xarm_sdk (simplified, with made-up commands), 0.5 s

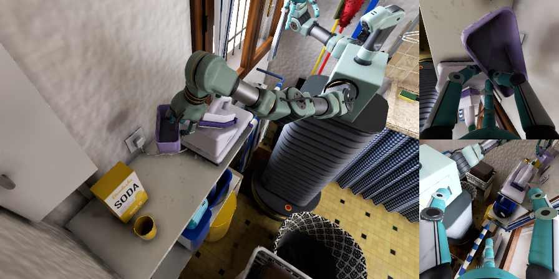R 351 -42 342, -32 79 -53, 95 22 -24, 142, tips 0 -82 147, 71 41 147, -71 41 147. L 443 706 247, 39 5 -92, 71 62 33, 18, tips 0 6 145, 19 -12 151, -20 -11 151. Camera 132 1030 739, 32 -53 -79, -84 -54 2
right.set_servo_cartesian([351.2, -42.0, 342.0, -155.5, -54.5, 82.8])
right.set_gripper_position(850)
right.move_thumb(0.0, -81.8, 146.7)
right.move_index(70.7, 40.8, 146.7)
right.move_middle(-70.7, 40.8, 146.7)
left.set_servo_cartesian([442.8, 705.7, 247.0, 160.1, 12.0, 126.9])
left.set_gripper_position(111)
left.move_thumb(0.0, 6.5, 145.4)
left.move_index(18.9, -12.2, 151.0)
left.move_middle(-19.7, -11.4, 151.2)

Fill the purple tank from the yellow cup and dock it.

right.set_servo_cartesian([350.8, -42.0, 342.1, -155.6, -54.5, 82.9])
left.set_servo_cartesian([431.7, 598.7, 327.2, 160.1, 12.0, 130.2])
left.set_gripper_position(21)
left.move_thumb(0.0, 1.3, 143.4)
left.move_index(18.0, -8.7, 150.0)
left.move_middle(-19.6, -8.5, 150.8)
